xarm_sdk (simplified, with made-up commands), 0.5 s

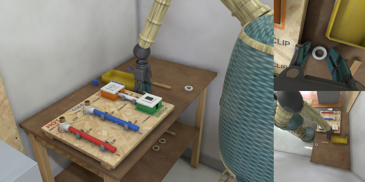R 674 -232 19, 0 -1 -100, -3 -100 1, 62. Base. Camera 10 809 739, 48 -72 -50, -84 -54 -3
arm.set_servo_cartesian([674.0, -232.3, 18.7, 179.5, -0.1, -1.7])
arm.set_gripper_position(471)
base.move(0.0, 0.0, 0.0)

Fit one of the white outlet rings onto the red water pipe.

arm.set_servo_cartesian([674.3, -232.1, 18.9, 179.5, -0.2, -1.7])
arm.set_gripper_position(243)
